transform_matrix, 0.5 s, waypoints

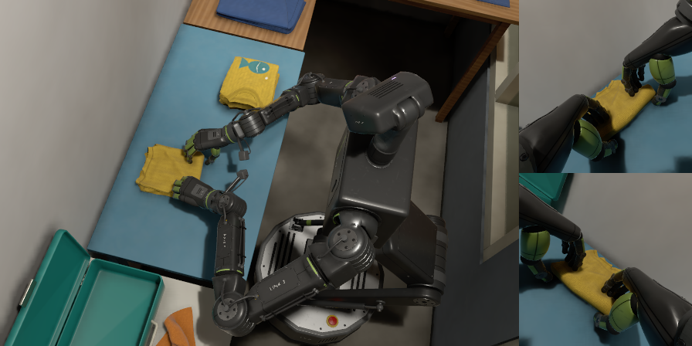R 500 -67 803, 25 21 -95, 93 22 30, 39, tips 15 20 124, 21 74 126, 4 74 126, -13 74 121, -28 76 109. L 494 41 803, 27 -22 -94, -92 24 -32, 39, tips 15 -20 124, 21 -74 126, 4 -74 126, -12 -74 122, -28 -76 109. Base. Camera 238 673 2234, 4 -46 -89, -97 -22 7
right matrix: -0.267 0.930 0.252 0.500 0.954 0.218 0.206 -0.067 0.137 0.295 -0.946 0.803; gripper: 0.039; thumb: 0.015 0.020 0.124; index: 0.021 0.074 0.126; middle: 0.004 0.074 0.126; ring: -0.013 0.074 0.121; little: -0.028 0.076 0.109
left matrix: -0.293 -0.918 0.267 0.494 -0.946 0.238 -0.219 0.041 0.138 -0.317 -0.939 0.803; gripper: 0.039; thumb: 0.015 -0.020 0.124; index: 0.021 -0.074 0.126; middle: 0.004 -0.074 0.126; ring: -0.012 -0.074 0.122; little: -0.028 -0.076 0.109
base: 0.000 0.000 0.000

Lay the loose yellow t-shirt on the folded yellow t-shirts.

right matrix: -0.267 0.930 0.251 0.502 0.954 0.218 0.206 -0.067 0.137 0.294 -0.946 0.800; gripper: 0.027; thumb: 0.015 0.026 0.124; index: 0.021 0.066 0.126; middle: 0.004 0.067 0.126; ring: -0.013 0.068 0.121; little: -0.028 0.072 0.109
left matrix: -0.293 -0.918 0.268 0.495 -0.946 0.238 -0.219 0.041 0.138 -0.317 -0.938 0.802; gripper: 0.026; thumb: 0.015 -0.025 0.124; index: 0.021 -0.065 0.126; middle: 0.004 -0.067 0.126; ring: -0.012 -0.066 0.122; little: -0.027 -0.068 0.109
